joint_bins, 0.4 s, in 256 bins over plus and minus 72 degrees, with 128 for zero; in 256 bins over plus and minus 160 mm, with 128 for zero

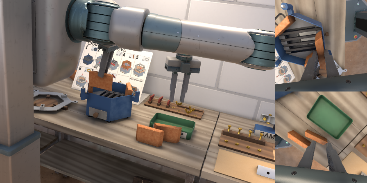R joints 81 83 -87 134 -95 86 22, 393 -421 188, 0 0 -100, 49 -87 0, 32. L joints 102 -5 -102 113 -78 85 24, 384 -83 225, 0 21 -98, -100 0 0, 19. Torso joints 749. Base. Camera -647 -620 589, 88 31 -35, 37 -92 11

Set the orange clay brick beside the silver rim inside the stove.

128 128 128 128 128 128 128 65 125 127 126 126 126 127 127 1 128 128 128 128
